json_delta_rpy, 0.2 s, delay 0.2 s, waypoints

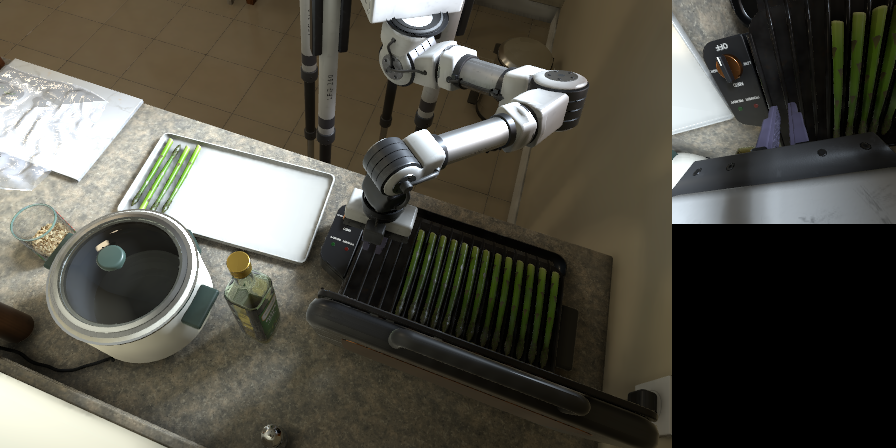R 665 -199 1017, 4 -3 -100, 55 84 0, 13. Base. Camera 1008 -377 1756, -47 14 -87, 24 97 3

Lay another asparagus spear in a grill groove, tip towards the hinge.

{"arm": {"position": {"x": -84.2, "y": -92.8, "z": 0.0}, "rotation": {"roll": 0.0, "pitch": -0.1, "yaw": -1.0}, "grip": 0.15}, "base": {"forward": -0.6, "left": 0.0, "turn_left": 0.0}}
